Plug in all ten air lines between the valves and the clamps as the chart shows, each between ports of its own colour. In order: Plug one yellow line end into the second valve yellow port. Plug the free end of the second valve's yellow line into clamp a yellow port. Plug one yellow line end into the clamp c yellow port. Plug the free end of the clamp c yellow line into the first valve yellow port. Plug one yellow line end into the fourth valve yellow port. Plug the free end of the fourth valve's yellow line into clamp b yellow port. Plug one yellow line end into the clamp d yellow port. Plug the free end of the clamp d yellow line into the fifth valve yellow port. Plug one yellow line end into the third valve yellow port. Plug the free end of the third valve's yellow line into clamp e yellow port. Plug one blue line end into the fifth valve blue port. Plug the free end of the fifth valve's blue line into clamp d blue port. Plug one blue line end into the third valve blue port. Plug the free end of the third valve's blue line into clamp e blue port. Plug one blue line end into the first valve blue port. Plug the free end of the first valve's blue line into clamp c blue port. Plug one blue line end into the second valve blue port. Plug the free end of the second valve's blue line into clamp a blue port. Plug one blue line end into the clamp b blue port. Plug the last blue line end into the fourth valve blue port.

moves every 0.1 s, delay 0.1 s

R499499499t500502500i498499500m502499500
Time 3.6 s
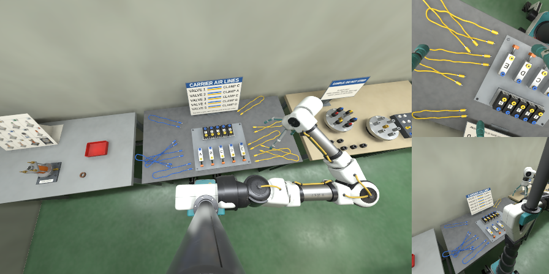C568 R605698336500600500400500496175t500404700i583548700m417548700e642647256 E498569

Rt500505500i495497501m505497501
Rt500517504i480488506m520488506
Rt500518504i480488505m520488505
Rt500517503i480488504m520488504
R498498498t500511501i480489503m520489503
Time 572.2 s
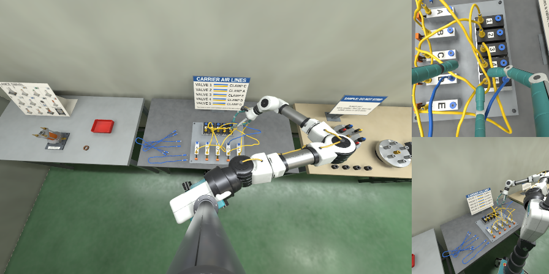C568 R539727370444583500556537574045t500453699i517510700m482510699e627641301 E472569

R378473510469529532500
R381470507462530530500
R386469505456530528500
R391472501450530525500
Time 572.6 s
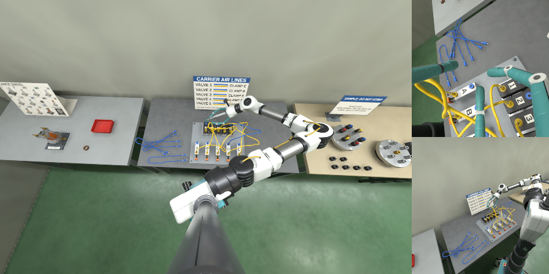C568 R501718373420560497555574539045t500453699i517510700m483510699e622650316 E472569

R396476497445529520500e463530553
R401483492440527516500
R406491488437525511500
R411501483434525505500
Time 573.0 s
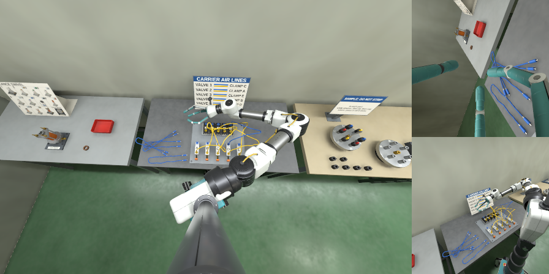C568 R460707372406533496532586460045t500453699i517510700m483510699e605664339 E472569

R416509481431526500500
R423515480431527494500
R432522478432528489500e442511536
R442526476435529484500e443505532
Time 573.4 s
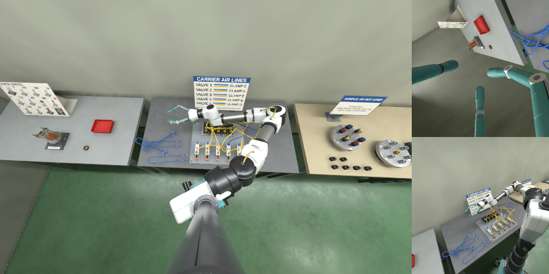C568 R435710367405531498514536408045t500453699i517510700m483510699e590669351 E472569

R453529472439530479500e444501528
R464527470445530476500
R475523469453530473500
R486518467460529472500
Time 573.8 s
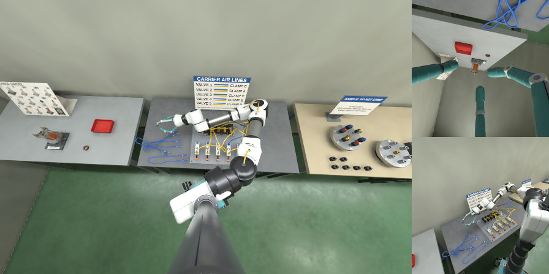C568 R418720359413550500479463409045t500453699i517510700m483510699e570671362 E472569

R497515465467528470500
R507512463472526470500
R515510461478524469500
R521508461482522470500
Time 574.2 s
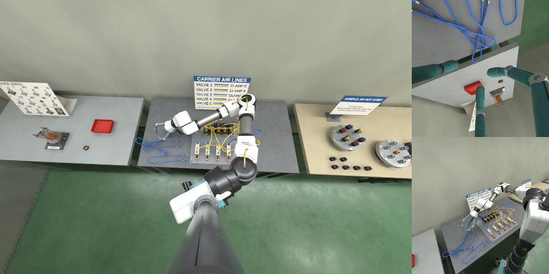C568 R418729346438578497433445449045t500453699i517510700m483510699e549664368 E472569

R526504462487520470500
R530501465491518472500
R532499469494516473500
R532497473497514475500
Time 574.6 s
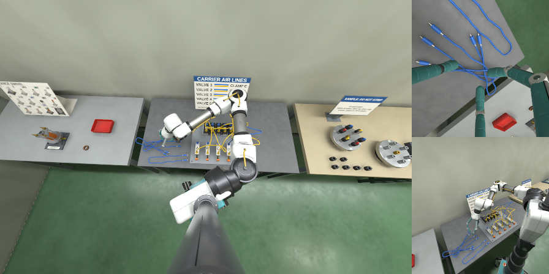C568 R429732334467594495409466476045t500453699i517510700m483510699e537656370 E472569

R531495477499512478500e474484499
R528494481501510481500e479487499
R525493485502508484500e483490499
R521494488503506486500e485492499
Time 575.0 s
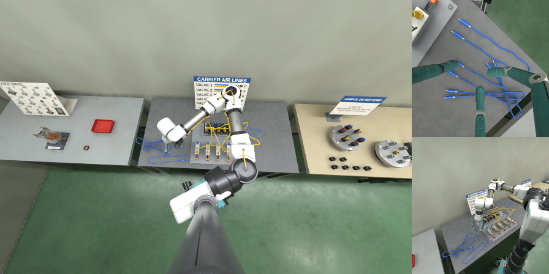C568 R441732327491600497401490490045t500453699i517510700m483510699e528652370 E472569

R516494491502504489500
R511495493502503493500
R506497496501502496500
hold
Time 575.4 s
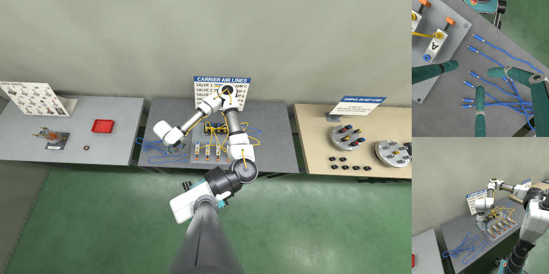C568 R448730324502600500400502495045t500453699i517510700m483510699e525650369 E472569

hold
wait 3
R500499498
R500499497
hold
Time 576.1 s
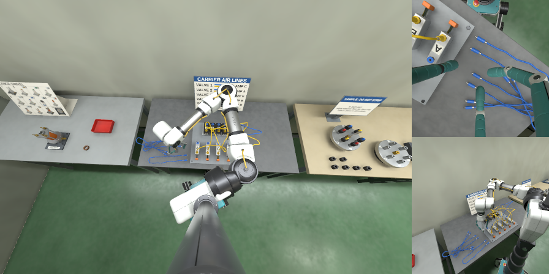C568 R449730324503600500400503496045t500453699i517510700m483510699e525650369 E472569

hold
hold
R499510498
R499522498
